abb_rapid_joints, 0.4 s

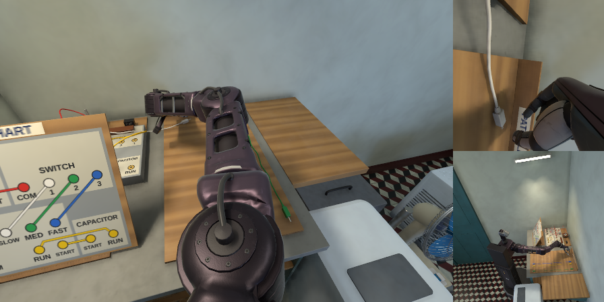R joints 79 83 -97 63 34 -61 30, 353 -739 53, -49 -57 -66, 76 -65 0, 11, tips 13 23 105, 13 56 105, 5 36 62, -8 34 55, -18 33 50. Torso joints 576. Base. Head -80 42. Camera 64 -86 484, 13 -73 -67, -98 -17 0
MoveAbsJ [79.0,82.8,-96.6,63.3,34.2,-60.8,29.5], vmax, fine, tool0;
g_MoveTo 10.8;
Set_thumb [12.6,22.7,104.5];
Set_index [12.9,56.2,105.1];
Set_middle [5.0,36.1,62.4];
Set_ring [-8.5,33.7,55.5];
Set_little [-18.2,33.2,49.8];
Set_torso [576.2];
Set_base [0.0,0.0,0.0];
Set_head [-80.0,42.0];

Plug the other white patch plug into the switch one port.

MoveAbsJ [74.8,80.0,-97.9,60.4,34.2,-58.4,34.5], vmax, fine, tool0;
g_MoveTo 10.7;
Set_thumb [12.8,22.8,104.5];
Set_index [12.8,55.8,105.0];
Set_middle [4.9,36.2,62.6];
Set_little [-18.0,33.3,49.9];
Set_base [0.0,-0.1,0.0];
